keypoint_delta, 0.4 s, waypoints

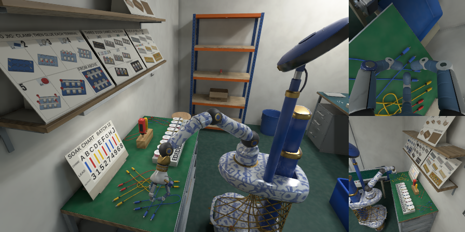R -97 764 633, -22 86 -47, -97 -25 -1, 19, tips 0 -18 133, 15 9 133, -15 9 132. Base. Camera 837, 0 43 90, 100 0 0

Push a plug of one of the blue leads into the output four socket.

R495520487508502499499500497t500500500i500500500m500500500
